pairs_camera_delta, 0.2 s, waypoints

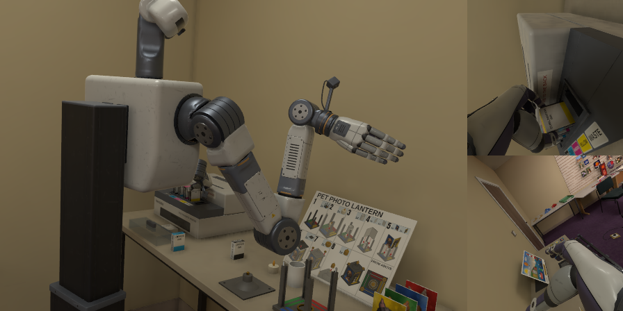R 379 -26 1072, 90 41 16, 11 16 -98, 96, tips 15 -12 123, 21 106 124, 4 106 125, -13 107 122, -28 104 102. L -170 154 1949, -56 45 69, -77 3 -64, 28, tips 16 -16 124, 15 -74 125, 6 -45 63, -10 -43 56, -22 -42 51. Base. Camera 632, 7 -99 -15

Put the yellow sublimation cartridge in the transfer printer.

R: position x=+0 y=+1 z=+0 | L: position x=+0 y=+5 z=+1 rotation rx=+0.7 ry=+0.0 rz=-0.6 grip=-4 thumb thumb_x=-1 thumb_y=+0 thumb_z=+0 index index_x=+0 index_y=+0 index_z=+0 middle middle_x=+0 middle_y=+0 middle_z=+0 ring ring_x=+0 ring_y=+1 ring_z=+1 little little_x=+1 little_y=+0 little_z=+0 | base forward=+0 left=+0 turn_left=+0.0
